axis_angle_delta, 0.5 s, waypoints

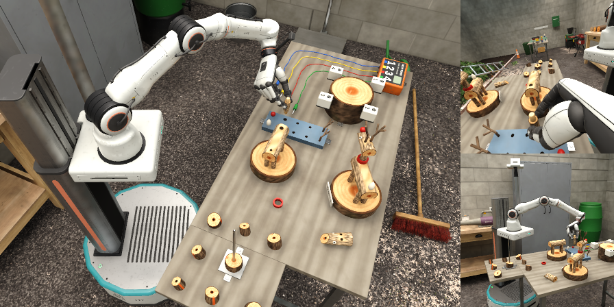R 679 230 989, 56 -43 -71, -61 -79 -1, 5, tips 21 48 177, 23 87 178, 9 62 93, -14 58 82, -30 58 74. Base. Camera 446 -801 2026, 0 60 -80, 100 -1 0

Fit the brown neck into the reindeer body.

position: -2.1 -7.8 9.0; rotation: -0.06 0.01 -1.00 10.5; gripper: 0.0; thumb: 0.3 1.7 -0.5; index: 0.2 -1.7 -0.5; middle: 0.0 0.1 -0.3; ring: 0.0 0.2 -0.2; little: 0.0 0.1 -0.2
base: 0.0 0.1 0.0
